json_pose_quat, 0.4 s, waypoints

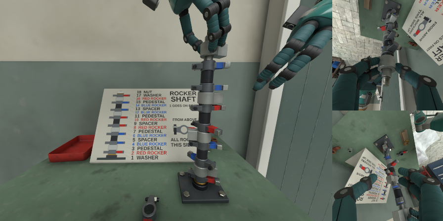R 425 -205 279, 12 56 -82, -89 42 16, 43, tips 0 -30 145, 12 29 146, -12 30 146. L 447 -89 354, 11 -51 -85, 97 25 -2, 28, tips 0 22 145, 12 -23 146, -12 -22 146. Base. Head 0 11. Camera 189 0 263, 98 0 -19, 0 -100 0
{"right": {"position": [0.425, -0.205, 0.279], "rotation": [0.206, -0.489, 0.818, 0.222], "gripper": 0.043, "thumb": [0.000, -0.030, 0.145], "index": [0.012, 0.029, 0.146], "middle": [-0.012, 0.030, 0.146]}, "left": {"position": [0.447, -0.089, 0.354], "rotation": [0.208, 0.587, 0.763, -0.174], "gripper": 0.028, "thumb": [0.000, 0.022, 0.145], "index": [0.012, -0.023, 0.146], "middle": [-0.012, -0.022, 0.146]}, "base": [0.000, 0.000, 0.000], "head": [0.000, 0.190]}

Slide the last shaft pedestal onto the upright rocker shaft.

{"right": {"position": [0.424, -0.205, 0.279], "thumb": [0.000, -0.031, 0.145], "index": [0.012, 0.029, 0.147]}, "left": {"position": [0.447, -0.088, 0.345], "gripper": 0.013, "thumb": [0.000, 0.008, 0.140], "index": [0.012, -0.010, 0.143], "middle": [-0.012, -0.011, 0.143]}}
